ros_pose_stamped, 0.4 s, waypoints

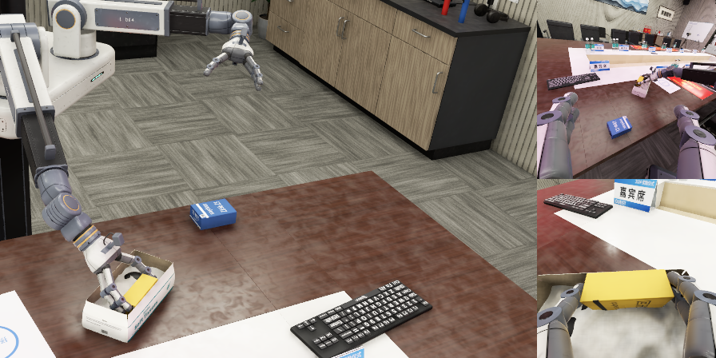R 604 -587 70, 79 -7 -61, -9 -100 1, 108, tips 0 -63 146, 12 62 147, -12 62 147. L 606 44 364, 21 -92 -34, -96 -26 12, 126, tips 0 75 145, 12 -74 147, -12 -74 147. Camera 1098 -1781 1119, -17 86 -49, 96 26 12
right_pose: {position: {x: 0.6044, y: -0.5872, z: 0.0705}, orientation: {x: 0.897, y: -0.037, z: 0.440, w: 0.022}}
right_gripper: {position: 0.1081}
right_thumb: {thumb_x: 0.0000, thumb_y: -0.0631, thumb_z: 0.1460}
right_index: {index_x: 0.0115, index_y: 0.0621, index_z: 0.1469}
right_middle: {middle_x: -0.0115, middle_y: 0.0621, middle_z: 0.1469}
left_pose: {position: {x: 0.6060, y: 0.0440, z: 0.3644}, orientation: {x: 0.671, y: -0.467, z: 0.426, w: 0.386}}
left_gripper: {position: 0.1261}
left_thumb: {thumb_x: 0.0000, thumb_y: 0.0752, thumb_z: 0.1454}
left_index: {index_x: 0.0115, index_y: -0.0741, index_z: 0.1465}
left_middle: {middle_x: -0.0115, middle_y: -0.0741, middle_z: 0.1465}

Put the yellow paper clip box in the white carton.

right_pose: {position: {x: 0.6041, y: -0.5872, z: 0.0710}, orientation: {x: 0.897, y: -0.037, z: 0.440, w: 0.022}}
right_gripper: {position: 0.1192}
right_thumb: {thumb_x: 0.0000, thumb_y: -0.0691, thumb_z: 0.1459}
right_index: {index_x: 0.0115, index_y: 0.0671, index_z: 0.1469}
right_middle: {middle_x: -0.0115, middle_y: 0.0670, middle_z: 0.1469}
left_pose: {position: {x: 0.6061, y: 0.0440, z: 0.3644}, orientation: {x: 0.671, y: -0.467, z: 0.427, w: 0.386}}
